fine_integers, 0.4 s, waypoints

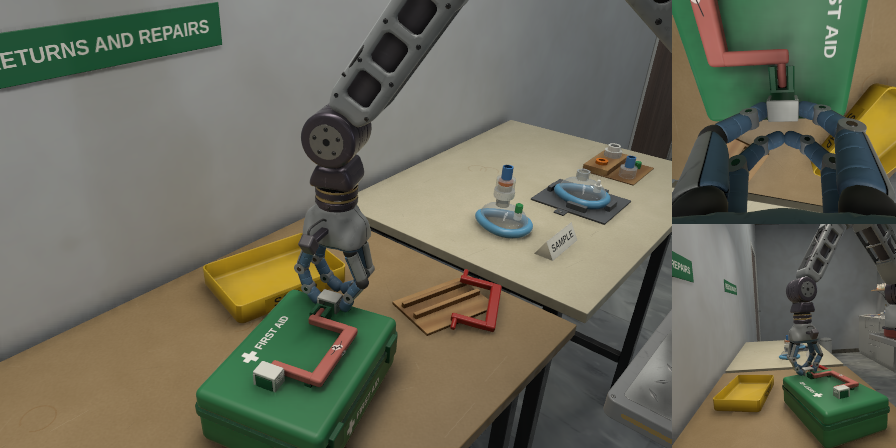R 740 238 103, -1 2 -100, 95 30 0, 29, tips 18 -23 146, 18 22 147, -18 7 142, -18 -7 142. Camera 234 759 627, 61 -63 -49, -72 -70 0
73978,23785,10260,-18490,-25150,-158,2860,1839,-2291,14640,1842,2169,14668,-1842,651,14200,-1842,-662,14214

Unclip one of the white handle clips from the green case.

73971,23779,10814,-18493,-25150,-139,4872,1839,-3499,14586,1842,3454,14620,-1842,2641,14479,-1842,-2655,14493
